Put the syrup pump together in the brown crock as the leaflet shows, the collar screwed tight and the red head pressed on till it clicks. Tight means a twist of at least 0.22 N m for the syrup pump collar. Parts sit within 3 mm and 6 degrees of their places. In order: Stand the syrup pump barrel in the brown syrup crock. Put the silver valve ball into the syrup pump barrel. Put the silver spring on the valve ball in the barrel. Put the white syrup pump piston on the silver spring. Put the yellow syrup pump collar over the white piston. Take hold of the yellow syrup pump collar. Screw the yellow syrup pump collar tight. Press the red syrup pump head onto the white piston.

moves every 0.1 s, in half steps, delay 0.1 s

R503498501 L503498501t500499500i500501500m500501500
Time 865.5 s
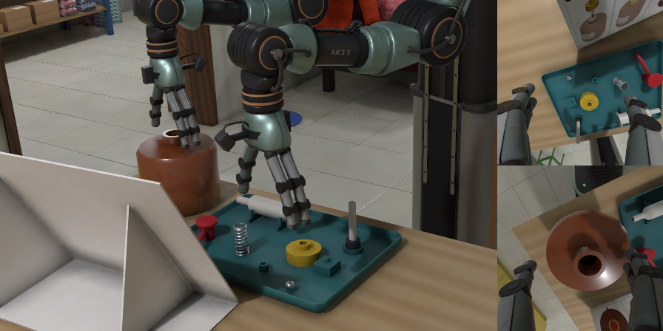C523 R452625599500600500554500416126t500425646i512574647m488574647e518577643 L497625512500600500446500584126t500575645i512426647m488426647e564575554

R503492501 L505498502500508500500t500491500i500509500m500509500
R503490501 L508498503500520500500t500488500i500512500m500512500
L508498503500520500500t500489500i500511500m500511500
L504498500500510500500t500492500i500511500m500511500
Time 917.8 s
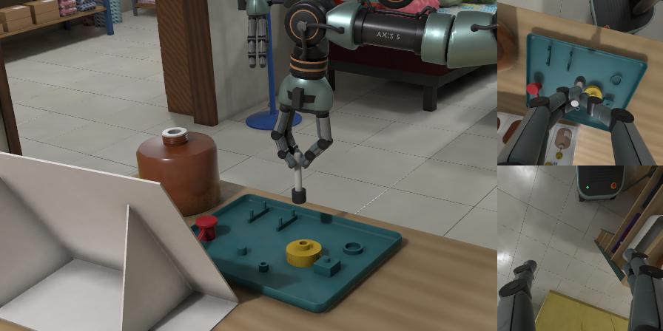C523 R497612685500600500486500401126t500425646i512574647m488574647e573577674 L506621550488599505588513455000t500507645i512495646m488489647e586573523

L418458555504498505500
L420456555503498505500
L422450554503500505500
L424446555
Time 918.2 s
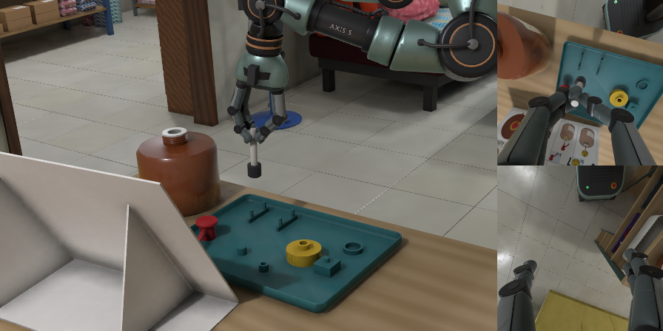C523 R497612685500600500486500401126t500425646i512574647m488574647e573577674 L491614560485599508588517456000t500507645i512495646m488489647e574578537

L429442555500500504500
L430440556
L429442559
L429450564499500498500
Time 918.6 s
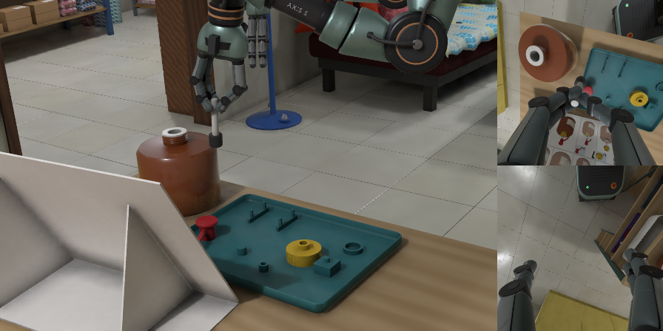C523 R497612685500600500486500401126t500425646i512574647m488574647e573577674 L473601573483598509588519456000t500507645i512495646m488489647e552576558

L432466571497500495500
L437482577495500489500
L449500574492502488500t500493496m500507497
L464514564492504488500i500504498
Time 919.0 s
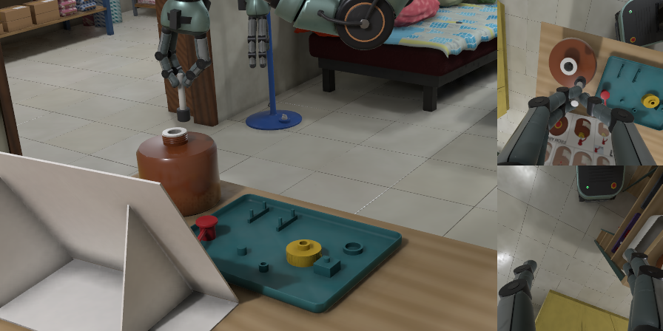C523 R497612685500600500486500401126t500425646i512574647m488574647e573577674 L460595586488599507589514456000t500507645i512495646m488489647e540568571

L483522542494502492500t500492496
L493522521t500492497
L501516506
L503508501500500500500
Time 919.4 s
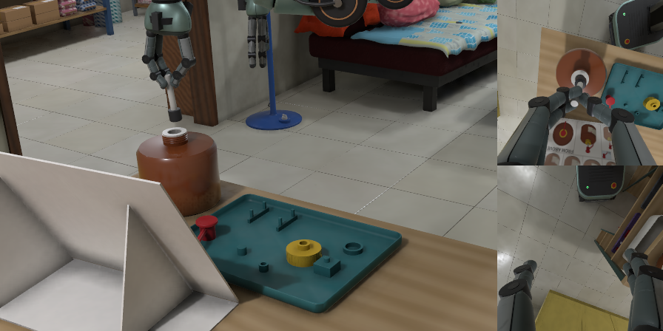C523 R497612686500600500486500401126t500425646i512574647m488574647e573577674 L454600596495600502589506454000t500506645i512495645m488490646e534562579

hold
hold
hold
L504498498501500502500
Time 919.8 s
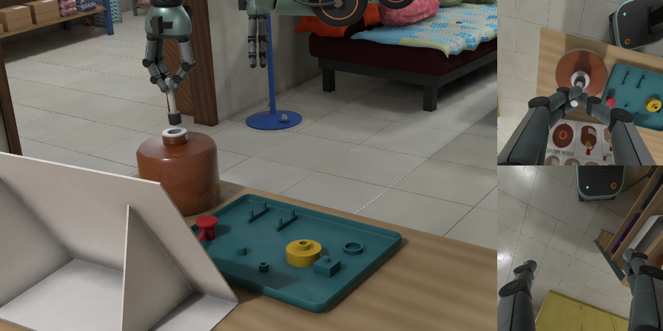C523 R497612685500600500486500401126t500425646i512574647m488574647e573577674 L454601596495600502589506454000t500506645i512495645m488489646e534561580

L504500498499500503500
L504500498497500504500
L504500498498500505500
L504500498
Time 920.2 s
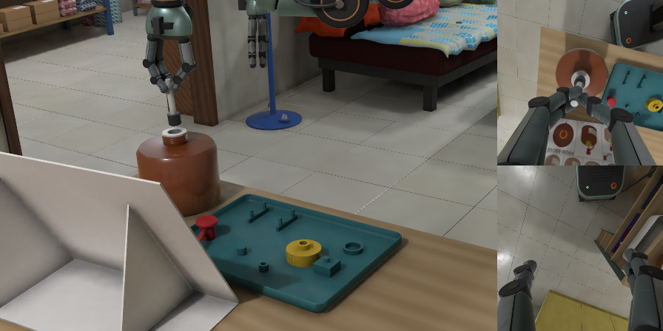C523 R497612685500600500486500401126t500425646i512574647m488574647e573577674 L454601596493600502589507454000t500506645i512495645m488489646e534562580

L504502498499502503500
L504504498499502503500
L504506498499500503500
L502506499499500503500
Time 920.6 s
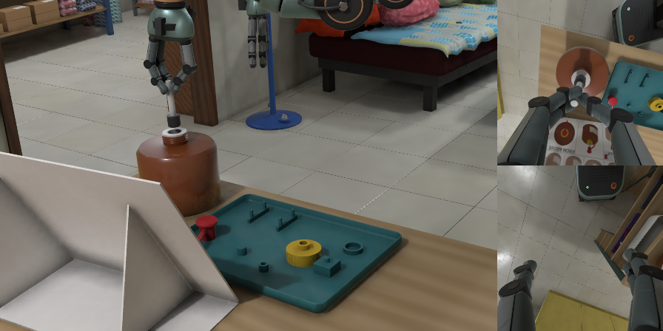C523 R497612686500600500486500401126t500425646i512574647m488574647e573577674 L455602595491600501588508453000t500506645i512495645m488489646e536563580

L502508499
L503510501
L503510501
L502508499
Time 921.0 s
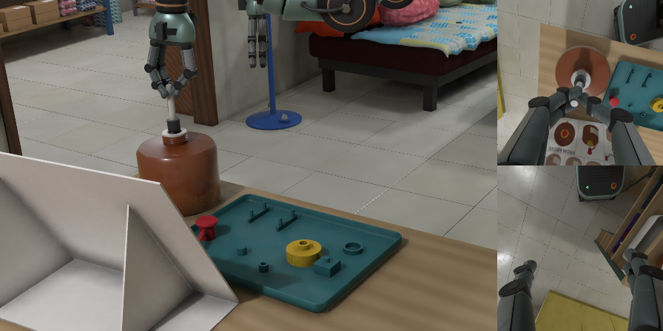C523 R497612685500600500486500401126t500425646i512574647m488574647e573577674 L455604596490599501588509453000t500506645i512495645m488489646e537564580

L504508498
L504510498
L502510499
L502510499
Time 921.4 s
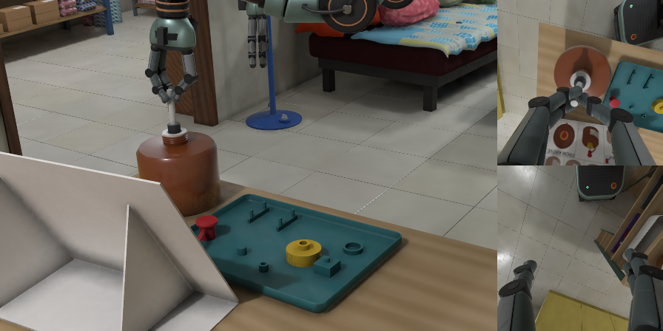C523 R497612685500600500486500401126t500425646i512574647m488574647e573577674 L455607595490599501588509453000t500506645i512495645m488489646e537564580

L502508499
L504510498
L502510499
L503510501
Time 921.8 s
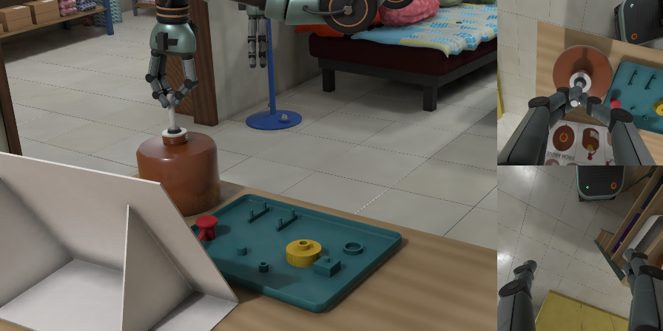C523 R497612685500600500486500401126t500425646i512574647m488574647e573577674 L454609595490599501588509453000t500506645i512495645m488489646e538565580

L503508501
L503508501
L502508499
L504506498t500495497i500502499m500505498
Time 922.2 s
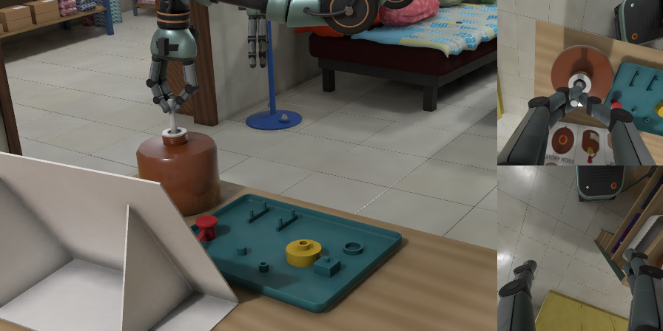C523 R497612685500600500486500401126t500425646i512574647m488574647e573577674 L454612596490599501588509453000t500506645i512495645m488489646e538565579

L504502498t500502499i500496500m500500499
Lt500511500i500489501m500494500
L502498499t500513501i500487501m500492500
Lt500511501i500486502m500492500
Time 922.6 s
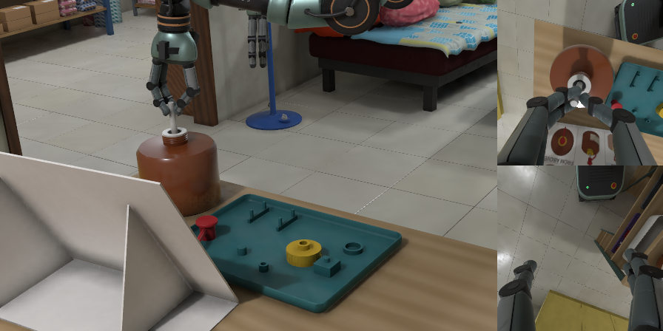C523 R497612685500600500486500401126t500425646i512574647m488574647e573577674 L455612595490599501588509453002t500509644i512492645m488487646e538565579

Li500489502m500495500
Li500491501
Li500492501
Lm500501500
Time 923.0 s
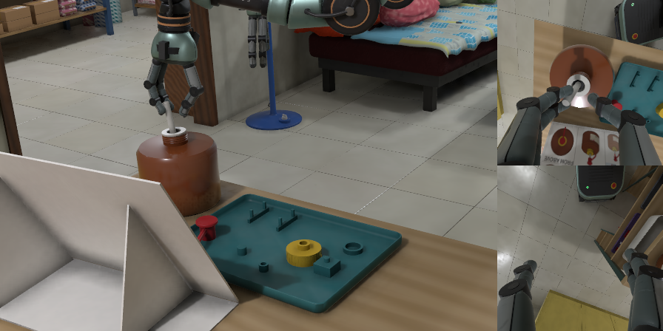C523 R497612685500600500486500401126t500425646i512574647m488574647e573577674 L455612595490599501588509453024t500520645i512480646m488478647e538565579

Li500499501m500502500
Li500504500m500502500
Lm500502500
L504498498
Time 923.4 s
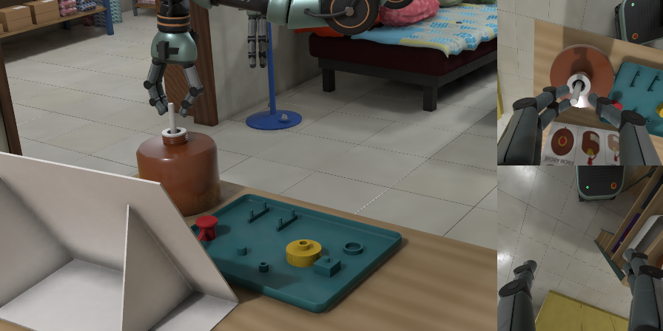C523 R497612685500600500486500401126t500425646i512574647m488574647e573577674 L454612595490599501588509453024t500520645i512478647m488480647e538565579

Li500502500
hold
hold
L502478499
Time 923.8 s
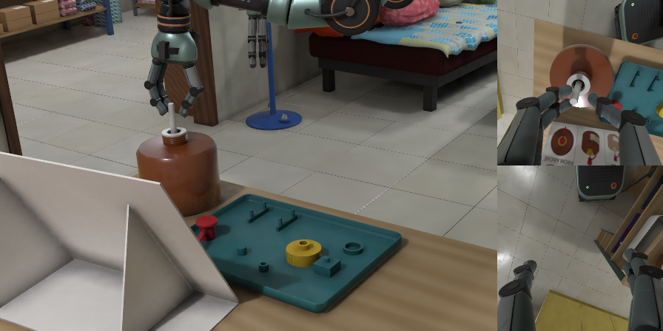C523 R497612685500600500486500401126t500425646i512574647m488574647e573577674 L455613595490599501588509453023t500520645i512481647m488481647e538565579

L503456496500498500500t500504500i500496500m500496500
L507438483501496502500t500513500i500488500m500488500
L515438462504492503500t500520500i500480500m500480500
L528458433506488504500t500519500i500480500m500480500
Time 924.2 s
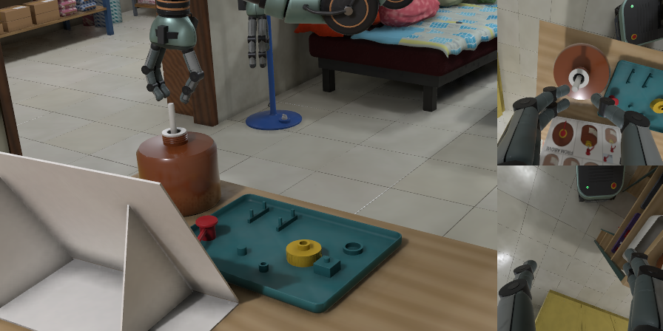C523 R497612686500600500486500401126t500425646i512574647m488574647e573577674 L455603593489599501589510455037t500528646i512474647m488474647e538565579

L541488411508484503500
L554522405506484499500t500506500
L558544414503486496500
L561556428500490496500
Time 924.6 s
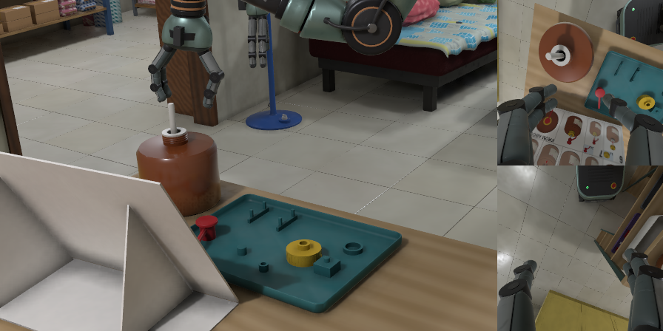C523 R497612685500600500486500401126t500425646i512574647m488574647e573577674 L465605574488599504593513466069t500543646i512457647m488458647e547573561

L565564433499492494500
L565562437499492494500
L568564434498492492500
L570558433497490495500
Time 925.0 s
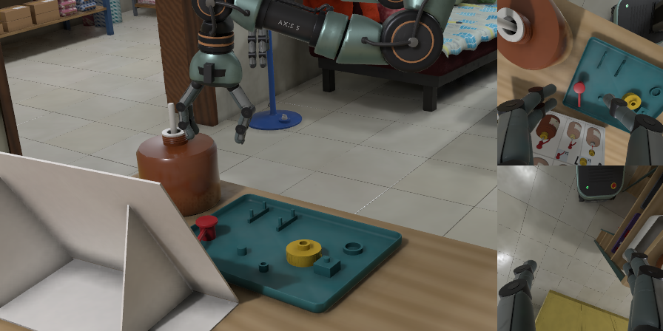C523 R497612685500600500486500401126t500425646i512574647m488574647e573577674 L477616562491600503595509471070t500544646i512457647m488457647e557577550

L571554430497490495500
L572552429498490496500
L571548432498492496500
L575548430499490494500
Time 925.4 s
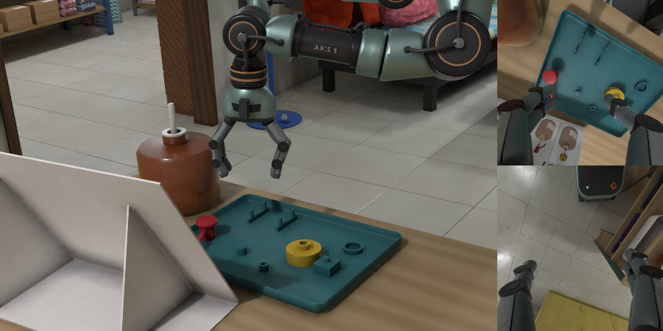C523 R497612685500600500486500401126t500425646i512574647m488574647e573577674 L491628547495600501597505478070t500544646i512457647m488457647e571577535

L572546434499490494500
L567548441500490496500
L558546450498492496500
L539538466499494498500
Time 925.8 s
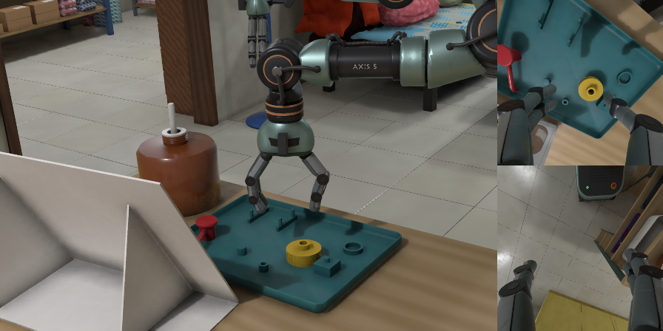C523 R497612685500600500486500401126t500425646i512574647m488574647e573577674 L505639533498600500599502485070t500544646i512457647m488457647e583571520

L523530482499496498500
L509516496
L503504501
hold
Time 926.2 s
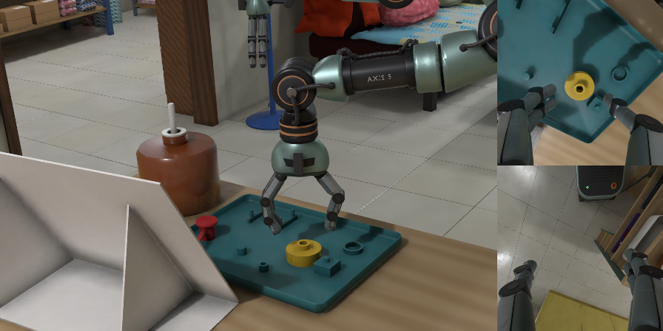C523 R497612685500600500486500401126t500425646i512574647m488574647e573577674 L509644530500600500599500487070t500544646i512457647m488457647e587569518

hold
hold
hold
hold
hold
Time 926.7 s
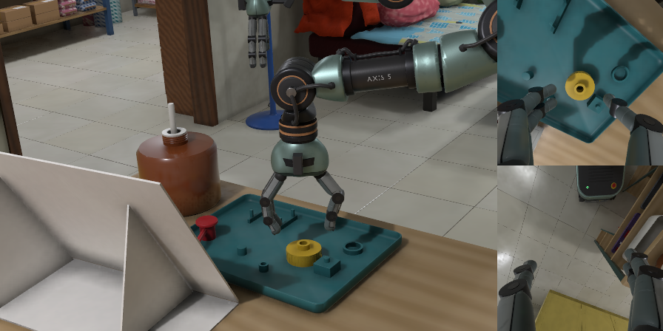C523 R497612685500600500486500401126t500425646i512574647m488574647e573577674 L509644530500600500599500487070t500544646i512457647m488457647e587570518

hold
L504516503
L505534502
L504548500
L503548501t500496500i500504500m500504500
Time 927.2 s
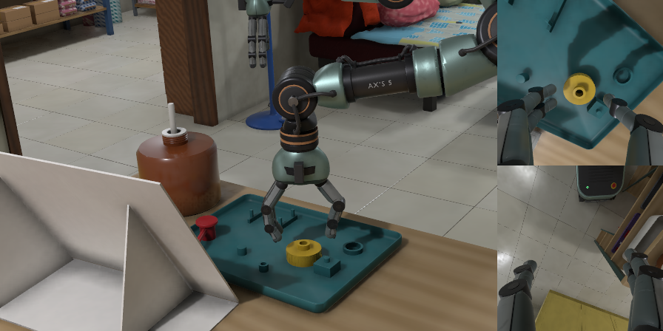C523 R497612685500600500486500401126t500425646i512574647m488574647e573577674 L510649530500600500599500487070t500544646i512457647m488457647e587571520

L503538501t500495500i500505500m500505500
L503524501t500495500
Lt500495500i500505500m500505500
L503502501t500495500i500505500m500505500
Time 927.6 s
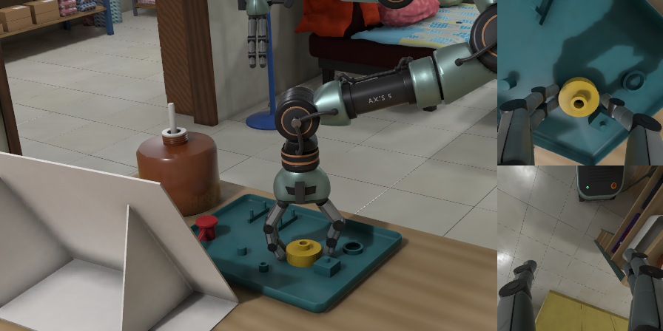C523 R497612685500600500486500401126t500425646i512574647m488574647e573577674 L510657530500600500599500487061t500539646i512461647m488462647e586573524

Lt500495500i500505500m500505500
Lt500495500i500505500m500505500
Lt500499500i500501500m500501500
Lt500494499i500505499m500505499
Lt500487497i500509498m500509498
Lt500483496i500513497m500512497
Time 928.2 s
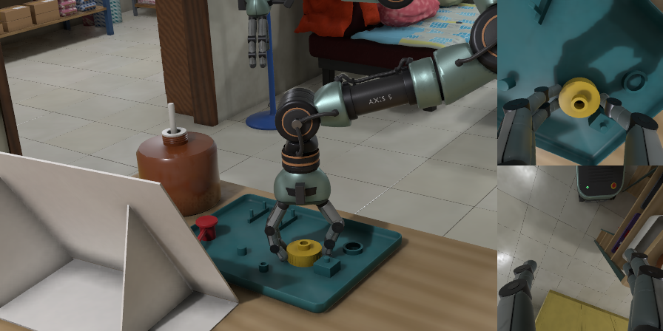C523 R497612685500600500486500401126t500425646i512574647m488574647e573577674 L510657530500600500599500487052t500535646i512466647m488466647e586573524

L501494502
L499476503t500483496i500513498m500513498
L495456507500498500500m500512498
L476440525501494502500
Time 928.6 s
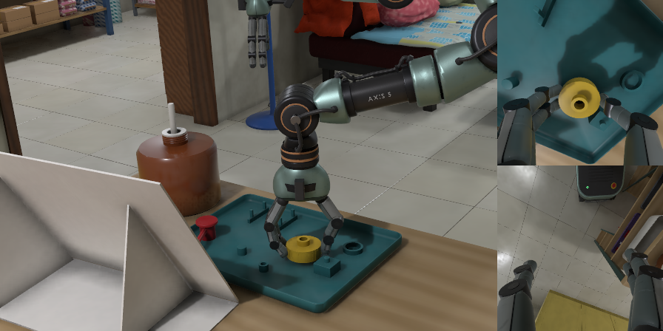C523 R497612685500600500486500401126t500425646i512574647m488574647e573577674 L509654530500600500599500487050t500534645i512466647m488467646e586573524

L455432544501488502500
L438430561503484501500
L432436566503480501500
L430438567503480501500
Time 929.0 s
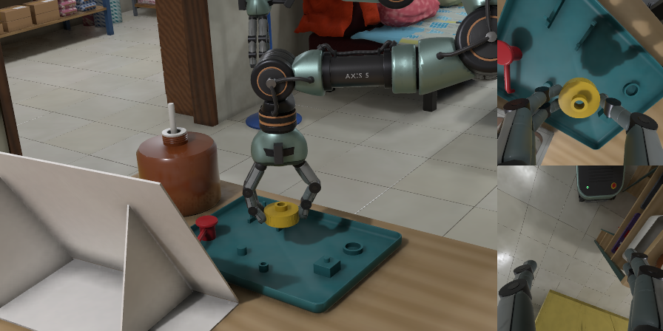C523 R497612685500600500486500401126t500425646i512574647m488574647e573577674 L497639541499600501600501498050t500534645i512466647m488467646e577576530

L434442565503480501500
L437440566504478503500
L437440566502478504500
L437438566502480504500
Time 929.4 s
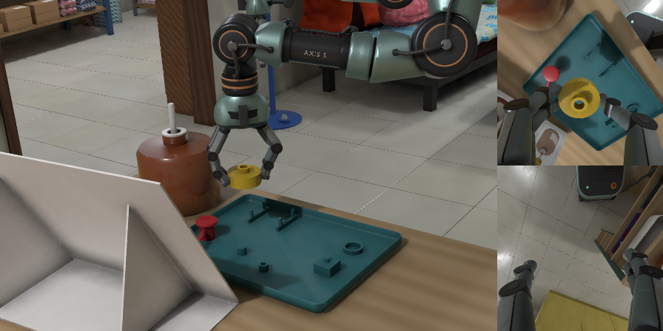C523 R497612685500600500486500401126t500425646i512574647m488574647e573577674 L485628553497600503599502512050t500534645i512466647m488467646e567577539

L438436565502482504500
L439430563502482504500
L442424559502484504500
L447422559502484504500
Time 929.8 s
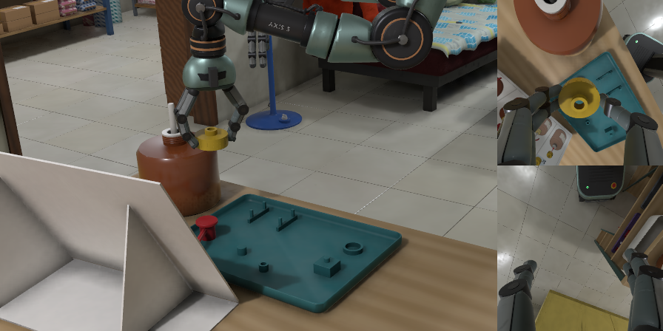C523 R497612685500600500486500401126t500425646i512574647m488574647e573577674 L470613568494600504596504527050t500534645i512466647m488467646e550574556

L449424560501484502500
L450430567500482500500
L452440575499478498500
L455468586497474495500
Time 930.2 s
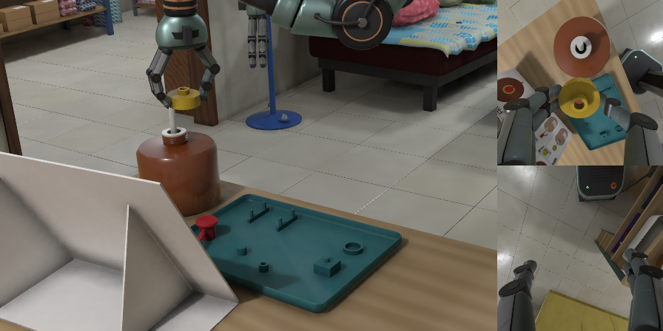C523 R497612685500600500486500401126t500425646i512574647m488574647e573577674 L460600580494600503593505537050t500534645i512466647m488467646e540569566

L465502588496472491500
L479530570497478493500
L493546541496488495500
L503544514
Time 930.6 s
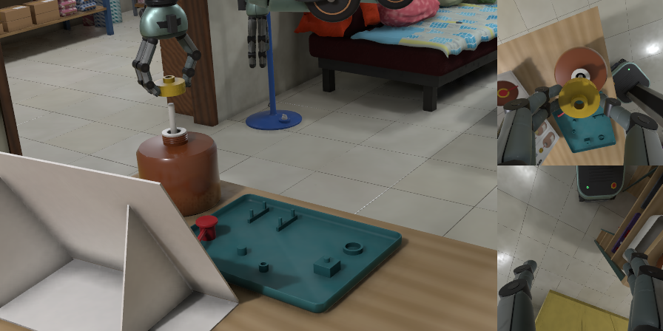C523 R497612686500600500486500401126t500425646i512574647m488574647e573577674 L453604597500600499585501553050t500534645i512466647m488467646e531559580

L503528501
L503516496
hold
hold
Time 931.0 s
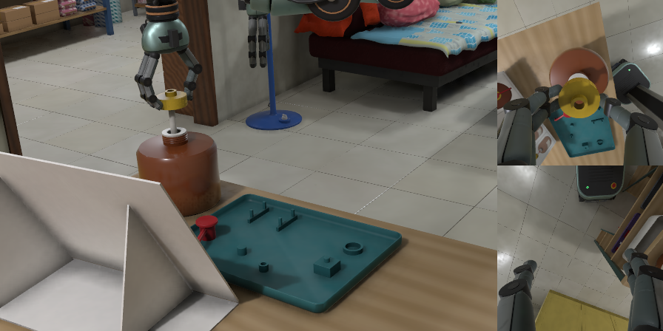C523 R497612685500600500486500401126t500425646i512574647m488574647e573577674 L454608597500600499585501553050t500534645i512466647m488467646e531559581

hold
L502500499
L501504497
L500508496
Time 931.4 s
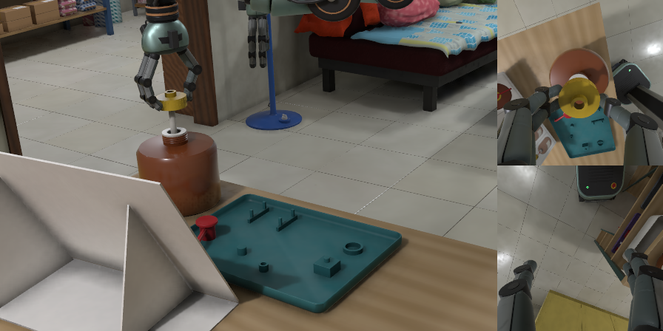C523 R497612686500600500486500401126t500425646i512574647m488574647e573577674 L453608597500600499585501553050t500534645i512466647m488467646e531559581

L501510497
L502510499
L502510499
L502508499
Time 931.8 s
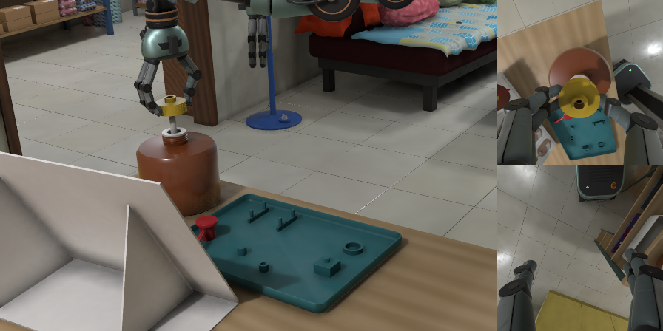C523 R497612685500600500486500401126t500425646i512574647m488574647e573577674 L453611597500600499585501553050t500534645i512466647m488467646e531559580

L502508499
L504510500
L504510498
L504510498
